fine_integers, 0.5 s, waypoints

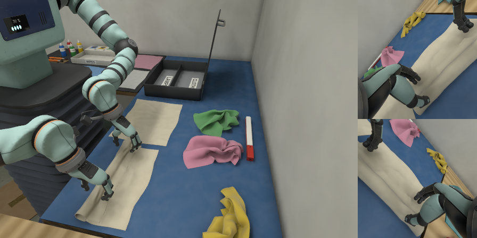R 360 -251 45, -23 -1 -97, 97 3 -23, 39, tips 13 13 105, 18 65 105, 3 65 105. L 355 -71 45, -23 -1 -97, -97 -4 23, 41, tips 12 -13 104, 18 -66 105, 4 -66 105. Base. Camera 662 -528 527, -21 79 -58, 97 25 0
36017,-25064,4520,-20612,-21350,2536,3928,1252,1333,10462,1797,6510,10538,349,6531,10546,35492,-7138,4481,21359,-20600,-2428,4062,1220,-1289,10409,1812,-6600,10530,356,-6621,10528,0,0,0

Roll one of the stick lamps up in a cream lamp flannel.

35612,-25007,4779,-21418,-22193,941,4993,1274,795,10463,1797,7042,10539,348,7062,10547,35124,-7140,4744,22133,-21355,-942,4894,1318,-845,10409,1812,-7036,10531,355,-7059,10528,-6,-1,0
